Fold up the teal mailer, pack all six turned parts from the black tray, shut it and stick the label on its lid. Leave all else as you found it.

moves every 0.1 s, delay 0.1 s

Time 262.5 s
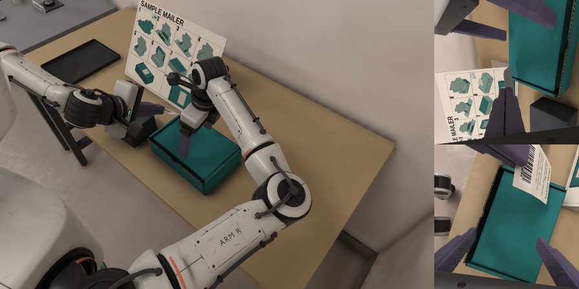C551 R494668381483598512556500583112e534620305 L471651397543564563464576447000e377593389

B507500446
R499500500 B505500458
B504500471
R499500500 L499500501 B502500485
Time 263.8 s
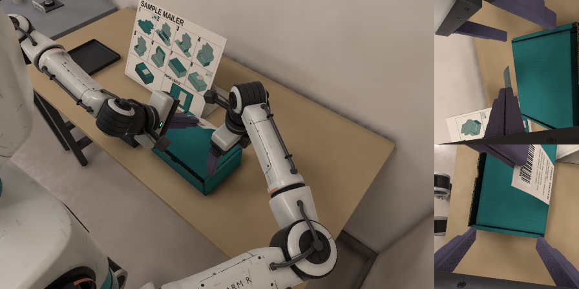C551 R509673370485598514567500574112e537621290 L488654389551564557457576452000e395594395

R501522500 L499515498
R500516500 L497514497
R500515499 L496515495
R501515499 L493519492501501499500
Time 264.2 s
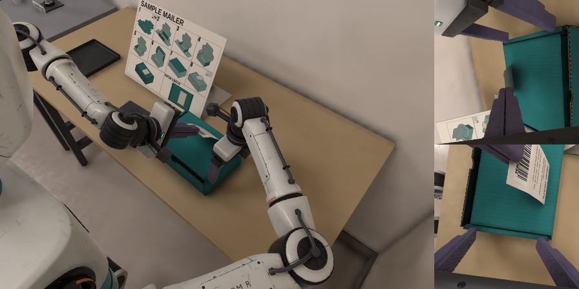C551 R510681370484598515567500574112e537626288 L488661387552564557457577452000e397598395

L491524490503501497500
L492525492504500496500
L494523493504500496500e510515496
L496519495504500497500
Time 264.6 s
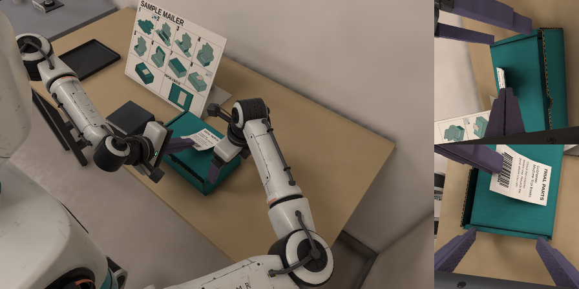C551 R510681370484597515567500574112e537626288 L484672383555558560461582457000e399606395

L498514498503500497514
L499508500502500498511
hold
L501501501
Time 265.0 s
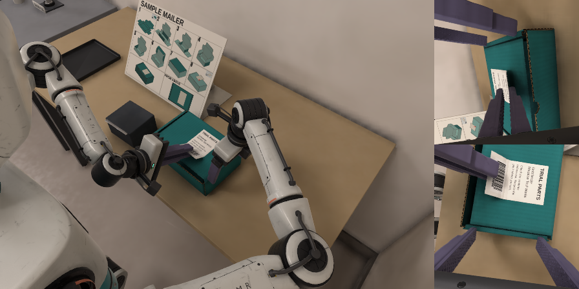C551 R510681370483597515567500574112e537626288 L483676382557554562464584460014e401610394

L500500500
L495495494
L489489488
L486487486
